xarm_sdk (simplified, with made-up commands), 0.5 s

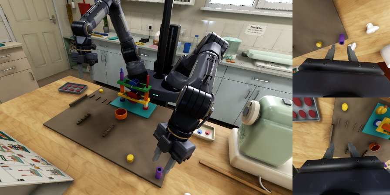R 468 -235 163, 16 6 -98, -34 94 0, 46. L 691 269 88, 26 -15 -95, 50 87 0, 39. Base. Camera 935 299 491, -77 -31 -56, -42 90 7
right.set_servo_cartesian([468.0, -235.5, 162.8, 179.8, 10.1, -160.0])
right.set_gripper_position(355)
left.set_servo_cartesian([690.9, 268.6, 88.3, -179.9, 17.7, 149.9])
left.set_gripper_position(299)
base.move(0.0, 0.0, 0.0)

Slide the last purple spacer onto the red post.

right.set_servo_cartesian([468.1, -235.4, 162.8, 179.8, 10.1, -160.0])
left.set_servo_cartesian([690.8, 269.0, 76.4, -179.9, 17.8, 150.0])
base.move(0.1, 0.0, 0.0)
